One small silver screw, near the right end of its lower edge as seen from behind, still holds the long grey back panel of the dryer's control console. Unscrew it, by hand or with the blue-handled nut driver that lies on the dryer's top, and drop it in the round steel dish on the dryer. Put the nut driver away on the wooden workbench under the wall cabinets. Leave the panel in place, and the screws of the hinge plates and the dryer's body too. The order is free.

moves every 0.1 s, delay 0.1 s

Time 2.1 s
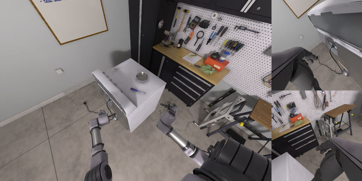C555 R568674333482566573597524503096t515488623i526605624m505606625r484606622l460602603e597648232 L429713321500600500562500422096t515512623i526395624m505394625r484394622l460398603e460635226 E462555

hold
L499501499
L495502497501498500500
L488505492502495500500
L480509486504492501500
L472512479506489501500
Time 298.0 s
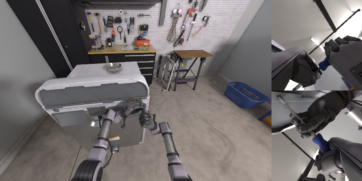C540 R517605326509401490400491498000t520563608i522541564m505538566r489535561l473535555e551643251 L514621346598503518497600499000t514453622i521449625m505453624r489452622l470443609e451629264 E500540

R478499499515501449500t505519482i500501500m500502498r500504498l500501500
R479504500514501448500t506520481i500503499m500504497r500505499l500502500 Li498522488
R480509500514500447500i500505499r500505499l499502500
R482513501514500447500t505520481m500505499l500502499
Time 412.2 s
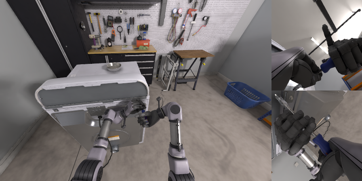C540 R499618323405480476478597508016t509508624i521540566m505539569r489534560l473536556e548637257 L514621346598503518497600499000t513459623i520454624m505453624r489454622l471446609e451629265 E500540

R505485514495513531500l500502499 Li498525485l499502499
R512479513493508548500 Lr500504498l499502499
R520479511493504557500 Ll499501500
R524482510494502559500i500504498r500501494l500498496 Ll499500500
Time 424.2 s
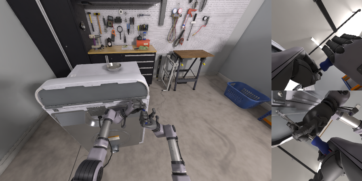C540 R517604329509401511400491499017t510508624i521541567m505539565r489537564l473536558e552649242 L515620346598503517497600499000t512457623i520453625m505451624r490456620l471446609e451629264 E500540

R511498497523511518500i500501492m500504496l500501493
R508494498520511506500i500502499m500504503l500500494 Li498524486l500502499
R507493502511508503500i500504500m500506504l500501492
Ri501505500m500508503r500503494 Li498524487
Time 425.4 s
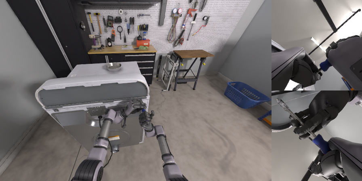C540 R522607326542409497409458499000t517546621i521540564m505538565r489534559l473536553e546642251 L515620346598503517497600499000t512457623i520453625m505451624r490456620l471447609e451629265 E500540

Rt506525479i500503495m500503495r500504496l500500501
Rt506523480i500503496m500505498r500504498l500501501
Rt506522480m500506500r500504498l500502501
R505492505508506502500t505521481m500507502r500504498
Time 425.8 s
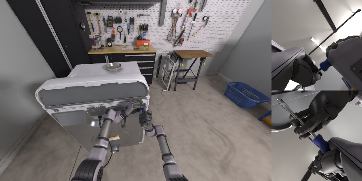C540 R522607326542409496409458499000t520562610i522541564m505537564r489535561l473536555e546642251 L515620346598503517497600499000t513456623i520452625m505451624r490456620l471447609e451629265 E500540

hold
hold
R496490504510506481500
R486488502514505461500
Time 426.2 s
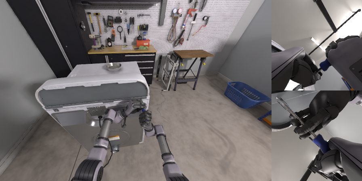C540 R522606326542410496409458499000t521564608i522541564m505539567r489536563l473537557e546641252 L515620346598503517497600499000t513456623i520452625m505451624r490456620l471447609e451629265 E500540

R482491502515504451500
R481495502515503451500
R479500502515503450500
R479504503514503448500
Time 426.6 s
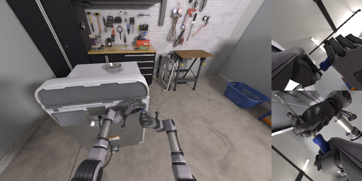C540 R512605324484403484401517496000t521564608i522540563m505539566r489536563l473537556e556643251 L514620346598503517497600499000t512456623i520453624m505451624r490456620l471447609e451629264 E500540

R481509504514502447500 Ll500502499
R482512504514501447500t505519482i500502500m500503497r500502493l500499497 Li498523487
R485515505514500448500i500503500m500503496r500501491l500499495
R487517505514499450500t505519482i500504499m500504496l500499494 Ll500501500
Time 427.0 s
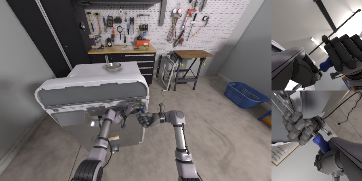C540 R503611323425438476436577501000t521564607i521540563m505538565r489536562l473537556e557641253 L514621346598503518497600499000t512457623i520454624m505451624r490456620l471446609e451629264 E500540

R492511506511498467500t505520482m500505498r500502491 Li498522488l500501500
Rt505520481m500506500 Lr500501499
R496500506505495495500m500507503r500503493l500501499 Li498523487r500502499l500502499
hold
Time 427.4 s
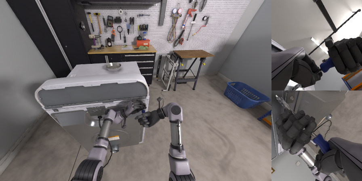C540 R499618323405479476476597509000t521564606i521539563m505537563r489534559l473535552e549637257 L515621346598502518498600499000t512457623i520454624m505452624r490457620l470446609e451629265 E500540

hold
Rt500503501i500503500m500505501r500505499l500501503 Ll500501500
Rt492472514i500505499m500506501r500506500l500502504
Rt492469515m500507503r499506500l500502505 Ll500501500
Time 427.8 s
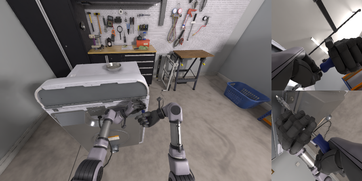C540 R499618323405479476477597509000t520563607i521539563m505537563r489535560l473536553e548637257 L515621346598502517498600499000t512457623i520454624m505452624r490457620l470446609e451629265 E500540

Rt491466511i500505499m500508503l500503503
Rt493468505m500508503l500502501 Ll500502499
R497498506506495498500t495475502i501505500r500504496l500502497
Rr500503494l500501495
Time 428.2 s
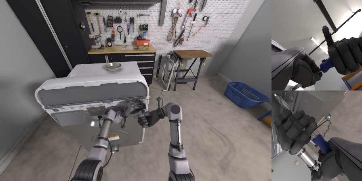C540 R499618323405479475477597508000t510524623i521539565m505538565r489536562l473537558e548637257 L515621346598503517498600499000t512457623i520454624m505452624r490457620l470446609e451629265 E500540

Rr500502493l500501493 Ll500501500
Ri500503496r500502493l500501493
Ll500501500
hold
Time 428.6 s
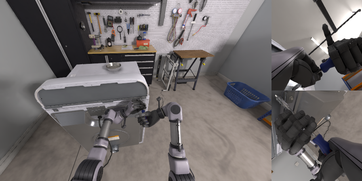C540 R499618323405480475478597509016t507509624i521541567m505537566r489535559l473536553e548637257 L515621346598502517498600499000t512457623i520454624m505452624r490457620l470446609e451628265 E500540

Ri500502495m500501492r500505500l500500503 Ll500502500
R496498507504495501500i500502494m500500491r499506502l500501506
R497495510502504506500i500501493r499507503l500501506
R500492514498513514500i500501492r499507503l499503505 Ll500503499
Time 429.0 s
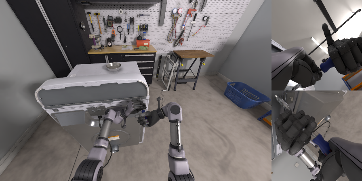C540 R499618323405481476478597509017t507508624i521540566m505540569r489534559l473535555e548637257 L515621346598503517498600499000t512457623i520454624m505452624r490457620l470446609e451629265 E500540

R505486515494512531500m500502492r499507503l499503501 Ll500503499
R512480513493507548500i500500491l499503497 Ll500503499
R520479511494503557500
R524482510495501559500i500504498r500500493l500498495 Ll500502499
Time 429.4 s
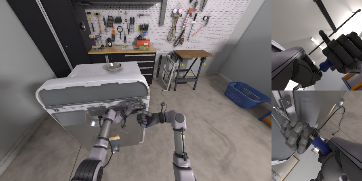C540 R501611326419442497442581504016t507508624i521539565m505538565r489537563l473538558e555645248 L515620346598503517497600499000t512457623i520454624m505451624r490457620l471446609e451629265 E500540

R526487510495501560500r500501491l500498495
R526492510495501560500i500504498l500499494 Ll500501500
R526497510495502561500i500503496r500501491l500500494
R524501508498502557500i500501493r500502491l500502496 Li498524486
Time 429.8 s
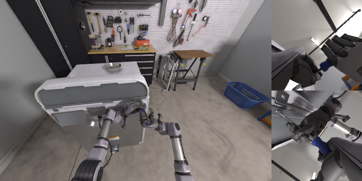C540 R514604328489401509401511499018t507508624i522542568m505539566r489536560l473535553e555649242 L515620346598503517498600499000t512456623i520453624m505451624r490457620l471447609e451629264 E500540

R517501503511505539500i500500492m500503496r500503493l499502497
R509496498524510518500
R507494499521510507500i500501494r499507503l500502504 Li498524487l500502499
R508493502513509503500l499503504 Li498523487
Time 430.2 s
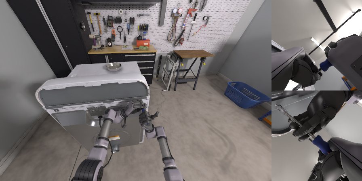C540 R522606327541409501409459499016t507508624i521541565m505539566r489534556l473535553e547643249 L515620346598503517497600499000t512456623i520453624m505451624r490456620l471447609e452628265 E500540

Rr499507503l499504503
R507493505507508500500i500502494r499507502l499504500 Ll500501500
Rl499503497
Rt500498500m500501496r500504497l500501494
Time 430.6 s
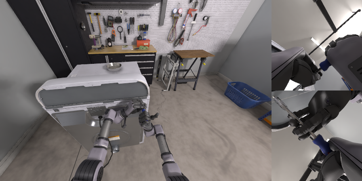C540 R522606326544410495410456497017t507508624i521541566m505539567r489536563l473537558e546640253 L515620346598503517497600499000t512456623i520453625m505451624r490457620l471447609e452629264 E500540

Rt503514500m500502494r500502494l500501493
Rt505530500i500501493m500502493r500502492l500501493 Ll500502500
Rt507536497m500502492r500502491l500500493
Rt508538490r500502492l500500494
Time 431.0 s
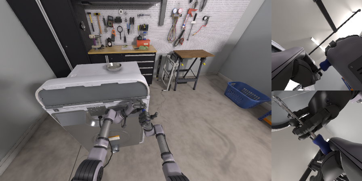C540 R522606326544410496410456497003t510522624i521540565m505539567r489535561l473537554e546640253 L515620346598503517497600499000t512456623i520453625m505451624r490456620l471447609e452629265 E500540

Rt509538482m500502492 Ll500503499
Rt508532479i500503495m500502493r500504496l500501498 Ll500504499
Rt507525480i500503496r500505499l500501500 Ll500503499
Rt507523480i500503496m500503494r500506501l500502502 Ll500503499
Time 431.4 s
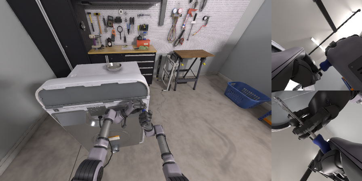C540 R522606326543410496410457498000t518558614i521540565m505538566r489534558l473536552e546641252 L515620346598503517497600499000t512456623i520453625m505451624r490456620l471447609e451628265 E500540

Rt506522480m500503495r499506501l499503503 Ll500503499
Rt506521481r499506501
Ll500502499
hold
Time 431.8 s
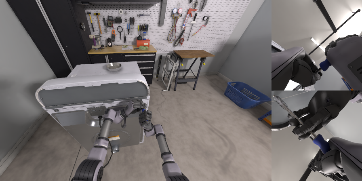C540 R522606326544410495410456497000t519563609i522541565m505538567r489536562l473537556e546640253 L515620346598503517497600499000t512456623i520453625m505451624r490456620l471448609e452629265 E500540

R505495506506508496500 Li498524486
R497493505508508479500 Ll500501500
R488491504511508460500 Ll500501500
R484493503513507451500
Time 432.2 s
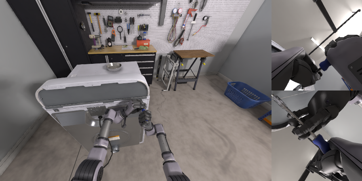C540 R520605326535406493406466495000t519563608i522541565m505539566r489536563l473538556e548641253 L515620346598503517497600499000t512456623i520453624m505451624r490456620l471447609e452629265 E500540

R482496503514506448500 Li498523487l500502499
R482501504515506447500
R482505504515506446500
R481509505515504448500t506520482i500502499m500504499r500501491l501497496 Ll500502500
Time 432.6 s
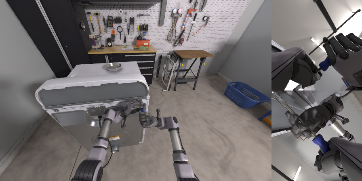C540 R509606324467407481406534495000t520564608i522540564m505538564r489537565l473538557e558642252 L514620346598503518497600499000t512456623i520454624m505451625r490456620l471447609e451629264 E500540

R482513505515503447500t506519481i500503497m500506500r500501491 Ll500501500
R486516506514501448500m500507501r500501491l501497495 Ll500502499
R488517506513499450500m500507503r500502491l500498495 Li498521488l500504499
R492511507510498467500t506520482m500508504r500502491l500500495 Ll500503499
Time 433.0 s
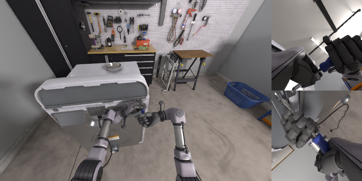C540 R501614323415453474451587504000t520564606i521539564m505537563r489535561l473535554e554639255 L515621346598503518497600499000t512457623i520455624m505451625r490457620l471446609e451629265 E500540

R495504507507497484500l500501497 Ll500503499
Li498522488l500503499
hold
Rt501503501i500504499m500505499r500504499l500501503 Li498523487l500502499
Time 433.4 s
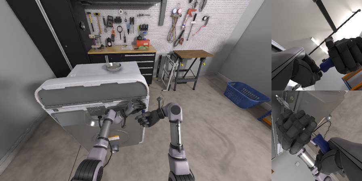C540 R499618323405480476477597509000t520564606i521539564m505537564r489535559l473535552e548637257 L515621346598502518498600499000t512457623i520454624m505451624r490457620l471446609e451628265 E500540

Rt494470515r500505499l500502505
Rt493468515m500506500r500505500l500502505
Rt493466511m500506501l499503504 Li498522487l500501500
Rt494468504m500507502r500505498l499503501
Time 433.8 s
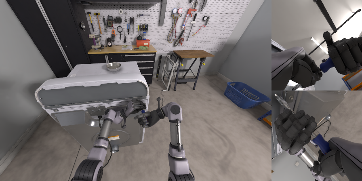C540 R499618323405480475477597508000t515542619i521540566m505537564r489535561l473536556e548637257 L515621346598502518498600499000t512457623i520455624m505451624r490457620l470446609e451629265 E500540

Rt495476502i500502495m500508503r500504497l499502498
Ri500502494m500508503r500503496l500501495 Li498521488l500503499
Rm500508503r500503495l500501493 Ll500503499
Rt500498500i500502494m500508503r500503495l500501493 Ll500502499
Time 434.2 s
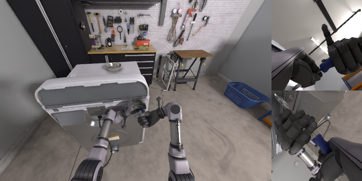C540 R499618323405480475478597508014t509510624i521540566m505537565r489535561l473537556e548637257 L515621346598502517498600499000t512457623i520455624m505451624r490457620l470446609e451629265 E500540

R497498507506495499500i500503498m500502496r500503499l500499500
Ri500504499m500500491r500505500
Ri500505499r499506502l500500503 Ll500501500
Rr499507502l500502501 Ll500501500
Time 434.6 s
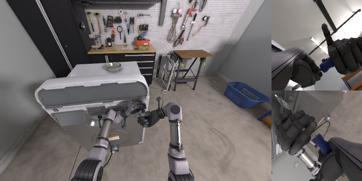C540 R499618323405481475479597509016t509508624i521539566m505540570r489534559l473535555e548637257 L515621346598503517498600499000t512457623i520455624m505451624r490457620l470446609e451628265 E500540

R497497507504496501500m500502492r499507503l499503500
R498495511502505506500i500503496l499504498
R500492515499513514500i500502494l499503497 Ll500502499
R505485515495513531500
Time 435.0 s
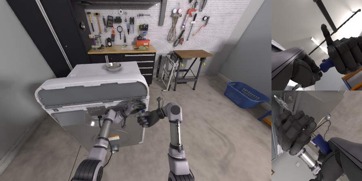C540 R499617323405477480476597508017t509508624i521541567m505539569r489536562l473537555e548638256 L515621346598503517498600499000t512457623i520455624m505451625r490457620l470446609e451629265 E500540

R511480514493508548500r500502494l501497500
R520480513493503558500i500501493r500501491l501496501 Li498522487l500501500
R524483512494500559500i500500491r500501491l501496501
R525488511495500560500i500501491r500502491l500498501
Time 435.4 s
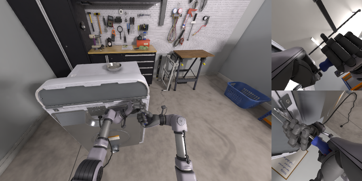C540 R503608327432426500426568503017t509508624i521540566m505539565r489536560l473535555e557647245 L515620346598503517498600499000t512456623i520454624m505451625r490457620l471446609e451629265 E500540

R526492511495500561500r500503493l500501500 Li498523487
R526498510495501562500i500501492r500505498l499504498
R526502509497501558500
R519501503511505539500i500504499r500506502 Ll500501500
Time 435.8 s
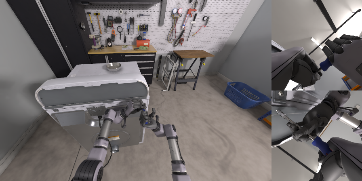C540 R517604329509401511400491499016t509508624i521539564m505539567r489534557l473535556e552649242 L515620346598503517497600499000t512456623i520453625m505450625r490457620l471446609e451629264 E500540

R511496498524511519500i501505500r499506501l499503496
R507493499521511507500r500505500l499502495
R508493503512509503500r500503495l500502494 Ll500502499
Ri500503496r500500490l500502493
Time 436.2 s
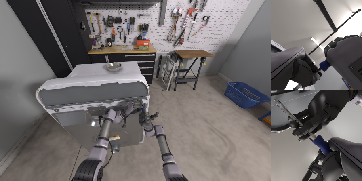C540 R522606327542409497409458498017t509508624i522541567m505539567r489537566l473536556e546641252 L515620346598503517497600499000t512456623i520453624m505451625r490456620l470446609e452629265 E500540

Ri500502495
Rt499496500i500501494m500502497l500502493 Ll500501500
Rt502509500i500501493m500503495r500502493
Rt505527500i500501493l499502495 Ll500501500
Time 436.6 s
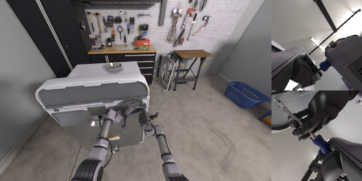C540 R522607327543410497410457498018t509507624i521541566m505539567r489534561l473536554e546641252 L515620346598503517497600499000t512456623i520453624m505451625r490456620l471446609e452628265 E500540

Rt507537498m500502494r500504496l499503496
Rt508539491m500502493r500505498l499503498 Ll500502499
Rt509539482i500503496r500505500l499504499
Rt509536477i500503497r499506501l499504499
